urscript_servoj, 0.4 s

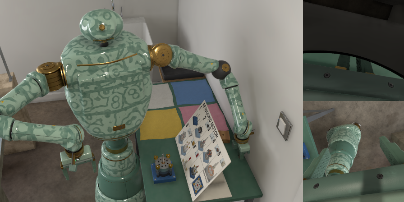R joints 96 52 -106 125 -123 93 -136, 354 -208 314, 0 1 -100, 1 -100 -1, 98. L joints 30 71 -72 72 90 -52 98, 309 581 58, 2 11 -99, 98 -20 0, 13. Torso joints 493. Base. Camera 1215 -180 1335, -74 23 -63, 32 95 -2
servoj([1.6763, 0.9114, -1.8424, 2.1854, -2.1399, 1.6309, -2.3660]) # right
rq_move(29) # right
servoj([0.5280, 1.2429, -1.2502, 1.2536, 1.5636, -0.9152, 1.7076]) # left
rq_move(226) # left
set_torso([0.493])
set_base([0.000, 0.000, 0.0000])

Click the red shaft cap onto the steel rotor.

servoj([1.6781, 0.9119, -1.8415, 2.1862, -2.1392, 1.6320, -2.3663]) # right
servoj([0.5441, 1.3071, -1.2458, 1.3520, 1.5622, -0.9543, 1.7636]) # left
rq_move(237) # left
set_base([0.000, 0.000, 0.0001])
